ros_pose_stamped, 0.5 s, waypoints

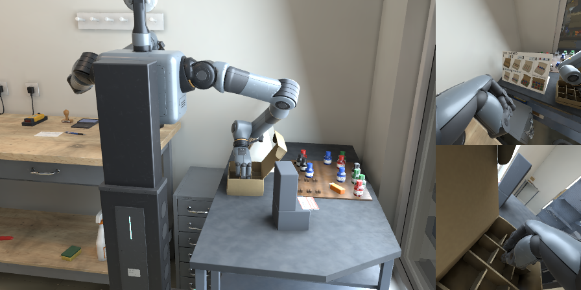R 179 -366 46, -7 -1 -100, -98 -16 7, 1, tips 17 38 124, 24 55 125, 6 55 125, -13 41 61. L 420 -18 396, -26 -19 -95, -78 62 9, 0, tips 24 -44 80, 23 -47 124, 6 -44 75, -13 -40 67. Base. Camera -1327 -502 723, 93 16 -33, 17 -99 0
right_pose: {position: {x: 0.1794, y: -0.3657, z: 0.0459}, orientation: {x: 0.761, y: -0.648, z: -0.024, w: 0.026}}
right_gripper: {position: 0.0006}
right_thumb: {thumb_x: 0.0174, thumb_y: 0.0381, thumb_z: 0.1243}
right_index: {index_x: 0.0242, index_y: 0.0555, index_z: 0.1252}
right_middle: {middle_x: 0.0056, middle_y: 0.0550, middle_z: 0.1250}
right_ring: {ring_x: -0.0133, ring_y: 0.0410, ring_z: 0.0611}
left_pose: {position: {x: 0.4197, y: -0.0177, z: 0.3959}, orientation: {x: 0.436, y: -0.885, z: 0.027, w: 0.161}}
left_gripper: {position: 0.0000}
left_thumb: {thumb_x: 0.0238, thumb_y: -0.0443, thumb_z: 0.0803}
left_index: {index_x: 0.0235, index_y: -0.0473, index_z: 0.1238}
left_middle: {middle_x: 0.0056, middle_y: -0.0437, middle_z: 0.0751}
left_ring: {ring_x: -0.0131, ring_y: -0.0401, ring_z: 0.0669}
base: {forward: 0.0000, left: 0.0000, turn_left: 0.000}

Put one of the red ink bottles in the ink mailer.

right_pose: {position: {x: 0.1796, y: -0.3658, z: 0.0458}, orientation: {x: 0.760, y: -0.648, z: -0.024, w: 0.026}}
right_gripper: {position: 0.0138}
right_thumb: {thumb_x: 0.0173, thumb_y: 0.0314, thumb_z: 0.1243}
right_index: {index_x: 0.0244, index_y: 0.0620, index_z: 0.1250}
right_middle: {middle_x: 0.0056, middle_y: 0.0616, middle_z: 0.1248}
right_ring: {ring_x: -0.0133, ring_y: 0.0399, ring_z: 0.0651}
left_pose: {position: {x: 0.4198, y: -0.0179, z: 0.3960}, orientation: {x: 0.436, y: -0.885, z: 0.027, w: 0.161}}
left_thumb: {thumb_x: 0.0234, thumb_y: -0.0441, thumb_z: 0.0808}
left_index: {index_x: 0.0234, index_y: -0.0476, index_z: 0.1243}
left_middle: {middle_x: 0.0056, middle_y: -0.0438, middle_z: 0.0754}
left_ring: {ring_x: -0.0131, ring_y: -0.0400, ring_z: 0.0668}
